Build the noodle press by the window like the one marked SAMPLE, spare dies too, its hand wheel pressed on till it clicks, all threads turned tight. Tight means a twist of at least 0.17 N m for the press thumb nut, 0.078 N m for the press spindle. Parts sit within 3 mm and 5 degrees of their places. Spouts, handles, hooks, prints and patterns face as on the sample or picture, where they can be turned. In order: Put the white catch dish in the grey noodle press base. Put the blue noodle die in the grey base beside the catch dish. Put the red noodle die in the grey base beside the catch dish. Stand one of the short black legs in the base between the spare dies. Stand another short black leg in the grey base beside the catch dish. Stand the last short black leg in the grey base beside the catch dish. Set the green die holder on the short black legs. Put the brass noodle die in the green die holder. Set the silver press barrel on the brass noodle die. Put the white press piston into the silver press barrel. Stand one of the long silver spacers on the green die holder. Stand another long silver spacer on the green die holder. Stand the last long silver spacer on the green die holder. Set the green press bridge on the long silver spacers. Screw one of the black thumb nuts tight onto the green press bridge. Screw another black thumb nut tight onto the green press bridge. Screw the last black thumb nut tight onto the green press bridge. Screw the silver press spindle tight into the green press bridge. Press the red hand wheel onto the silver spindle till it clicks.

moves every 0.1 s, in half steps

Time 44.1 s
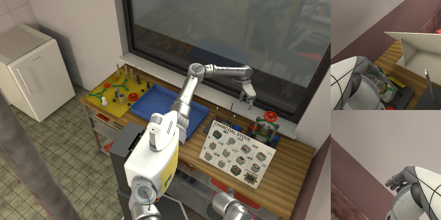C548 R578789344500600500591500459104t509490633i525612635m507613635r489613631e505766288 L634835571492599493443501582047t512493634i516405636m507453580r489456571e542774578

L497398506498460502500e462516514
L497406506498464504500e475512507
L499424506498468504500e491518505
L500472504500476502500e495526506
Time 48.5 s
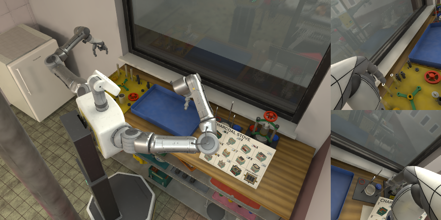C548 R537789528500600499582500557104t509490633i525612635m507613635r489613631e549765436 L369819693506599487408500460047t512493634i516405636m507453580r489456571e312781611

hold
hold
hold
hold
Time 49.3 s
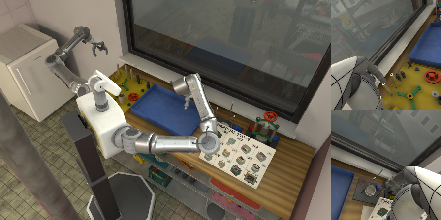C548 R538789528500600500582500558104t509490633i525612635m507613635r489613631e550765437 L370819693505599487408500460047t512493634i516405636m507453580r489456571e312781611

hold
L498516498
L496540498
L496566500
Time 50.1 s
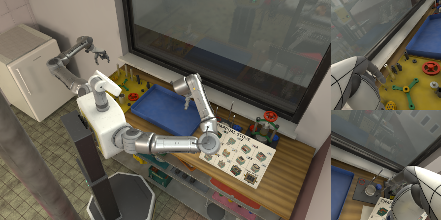C548 R538789528500600500582500557104t509490633i525612635m507613635r489613631e550765437 L369843694505599487408500460047t512493634i516405636m507453580r489456571e312788611

L496604500502498500500
L496604500
L496604500
L496604500e521562508
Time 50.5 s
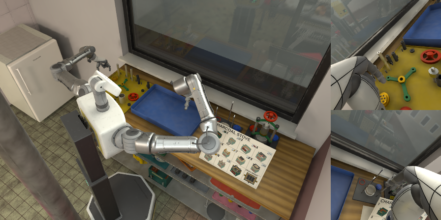C548 R538789528500600500582500557104t509490633i525612635m507613635r489613631e550765437 L368866694505599487408500460047t512493634i516405636m507453580r489456571e315800612

L498604500e525558509
L496598500500498500500
L496590500
L498568498
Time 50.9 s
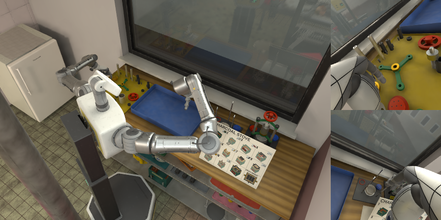C548 R538789528500600500582500557104t509490633i525612635m507613635r489613631e550765437 L368888695506599486409500459047t512493634i516405636m507453580r489456571e320812613

L498544498502500500500
L498520498
hold
hold
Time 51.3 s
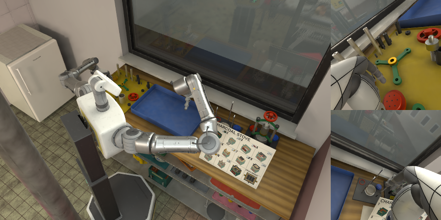C548 R538789528500600500582500557104t509490633i525612635m507613635r489613631e550765437 L368894695506599487409500459047t512493634i516405636m507453580r489456571e323817613

hold
hold
L498512498
L498526498502500500500
L498530498
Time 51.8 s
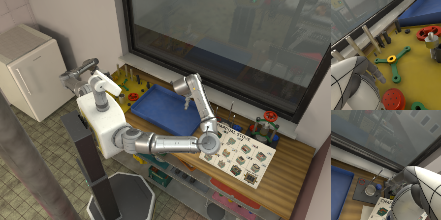C548 R538789528500600500582500557104t509490633i525612635m507613635r489613631e550765437 L368897695506599487409500459047t512493634i516405636m507453580r489456571e324819613

L500526498t500499500i500501500
L500518498t501496500i500505500
L500510496t501493500i500508500
L500502498t502490500i500510500
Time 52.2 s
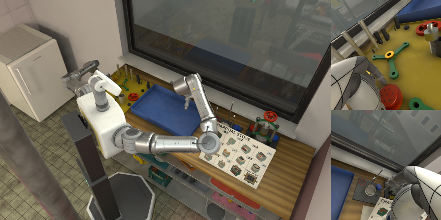C548 R538789528500600500582500557104t509490633i525612635m507613635r489613631e550765437 L368902695506599487409500459041t512489634i516410636m507453580r489456571e325822613

Lt502490500i500511500
Lt500502500i500511500
Lt499500500i500503500
Lt500490499i501511498m500500497r500500498
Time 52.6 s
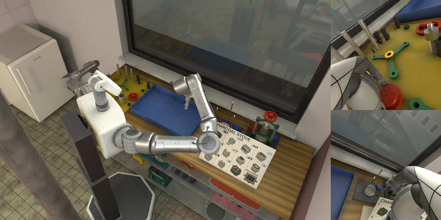C548 R538789528500600500582500557104t509490633i525612635m507613635r489613631e550765437 L368902695506599488409500459035t512487634i516418636m507453580r489456571e326822614

Lt502478497i502517496r500500497
Lt501476496i502520495m500500496r500500497
Lt502474495i502522495m500500496r500500497
Lt502475496r500500497
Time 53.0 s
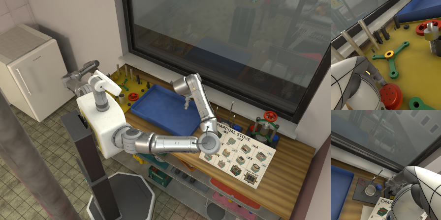C548 R538789528500600500582500557104t509490633i525612635m507613635r489613631e550765437 L368902695506599488409500459032t513484634i516419635m507453575r489456567e326822613

L500494496t502475496i503523495m500500497r500500497
L507478495t502475496m500500497r500499497
L517460494500498500500t502475495m500500497r500499497
L548450487t501475495m500500497r500499497e484468502
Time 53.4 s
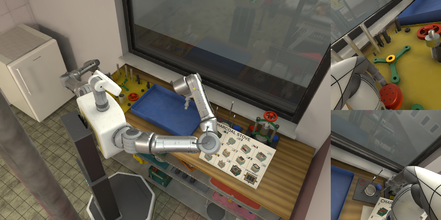C548 R538789528500600500582500557104t509490633i525612635m507613635r489613631e550765437 L370897694505599488409500458032t513484634i517419635m507453571r489455563e324820613

L577450480500498498500t501475496m500500497r500499497e487466505
L595450476500498498500t501476496m500499498
L601448475500496500500t501476496m500499498r500499499
L601448475500496500500t501476496m500499499
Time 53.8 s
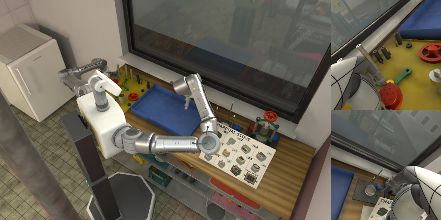C548 R538789528500600500582500557104t509490633i525612635m507613635r489613631e550765437 L391887690505599488410499456032t513484634i517419635m507452568r489454560e322812615

L601448475500496498500t501476496m500499499
L601448475500496498500t501476496
L601448475500496498500t502475495
L601448475500496498500t502475495
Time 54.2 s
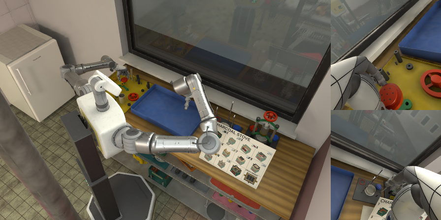C548 R538789528500600500582500557104t509490633i525612635m507613635r489613631e550765437 L409878686506599488411500454032t513484634i517419635m507451568r489454560e325807619

L601448475500496498500t502476496
L601448475500496498500t502476496
L601448475500496498500t502476496
L601448475500496498500t502476496
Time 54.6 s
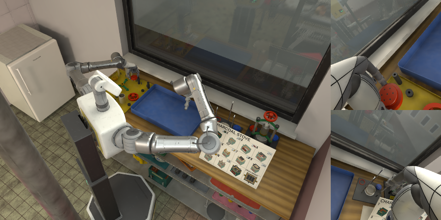C548 R538789528500600500582500557104t509490633i525612635m507613635r489613631e550765437 L434867680507599488413500451032t513484634i517419635m507451568r489454560e333806625

L601448475500496498500t502476496
L601448477500496500500t502476496
L599448475500496500500t502476496
L601448475500496498500t502476495
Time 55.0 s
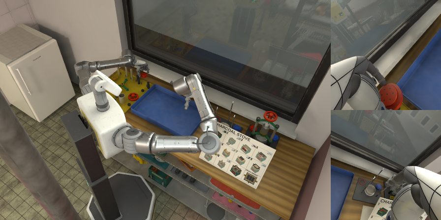C548 R538789528500600500582500557104t509490633i525612635m507613635r489613631e550765437 L455857676507599488414500449032t513484634i517419635m507451568r489454560e347810632

L599448475502496498500t502476495
L601448475500496498500t502476496
L601448475500496500500t502476496
L601448475500496500500t502476496
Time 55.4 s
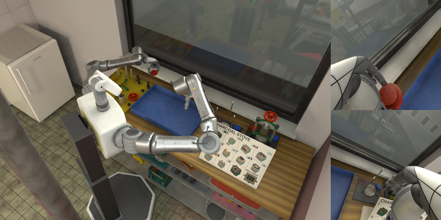C548 R538789528500600500582500557104t509490633i525612635m507613635r489613631e550764437 L477846671507599488416500446032t513484634i517419635m507451568r489454560e365813637

L599448475t502476496
L595450474502498498500t502476496
L589454476502498498500t502476496
L568462481500498498500t502476496
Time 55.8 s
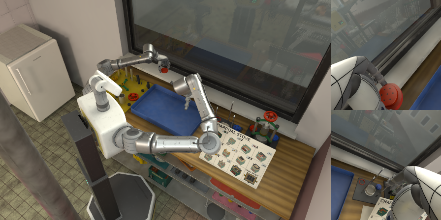C548 R538789528500600500582500557104t509490633i525612635m507613635r489613631e550764437 L497837666508599489417500445032t513484634i517419635m507451568r489454560e386813640

L546472487500498498500t502476496
L521486492t502476496
Lt502476496
Lt502476496
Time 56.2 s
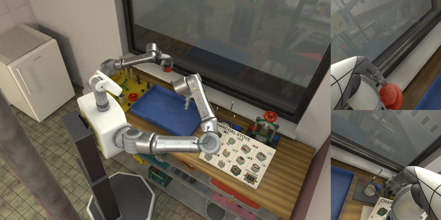C548 R538789528500600500582500557104t509490633i525612635m507613635r489613631e550764437 L501835665508599489417500444032t513484634i517419635m507451568r489454560e393812640

Lt502476496
Lt502475496
Lt502475496
Lt502476495
L496498500t502476495
Lt502476495
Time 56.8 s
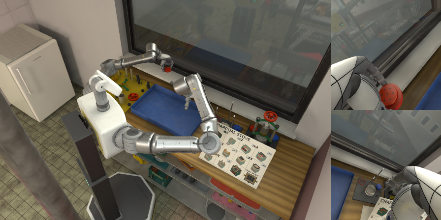C548 R538789528500600500582500557104t509490633i525612635m507613635r489613631e550764437 L501835666508599489417501444032t513484634i517419635m507451568r489454560e392812640

Lt502476496
Lt502476496
Lt502476496
Lt502476496 B502496496
Lt502476496 B507485484
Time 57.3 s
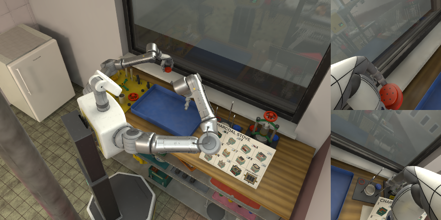C548 R539789527500600499582500557104t509490633i525612635m507613635r489613631e550764436 L503835665508599489417501445032t513484634i517419635m507451568r489454560e393812640

Lt502476495 B514470469
Lt502475495 B519459458
Lt502475496 B520455454
Lt502476496 B518459457
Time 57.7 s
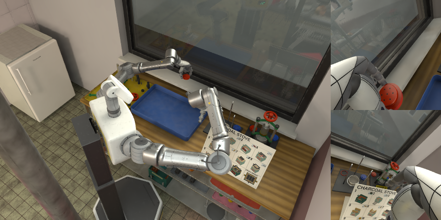C548 R561790499499600500589501546104t509490633i525612635m507613635r489613631e557765410 L541835640506599488411500455032t513484634i517418635m507451568r489454560e425812631

Lt502476496 B514470469
Lt502476495 B507485484
Lt502476495 B506490488
Lt502476496 B512483479
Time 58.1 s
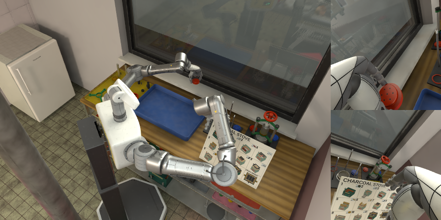C548 R565789488500600500591500542104t509490633i525612635m506613635r489613631e561764397 L553835630506599488409501460032t513484634i517419635m507451568r489454560e441812625

Lt502476496 B522470464
L522498480t502476496 B527461455
Lt502476496 B528458454
Lt502476496 B524464461
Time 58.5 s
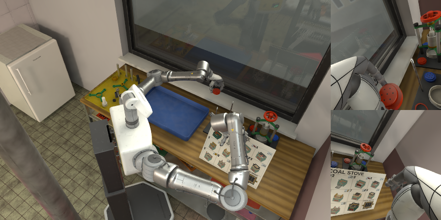C548 R587790457499600500596501529104t509490633i525612635m506613635r489613631e565765371 L593836600504599487404500472032t513484634i517419635m507451568r489454560e476812612

Lt502476496 B515478475
Lt502476495
Lt502476495
Lt502476496
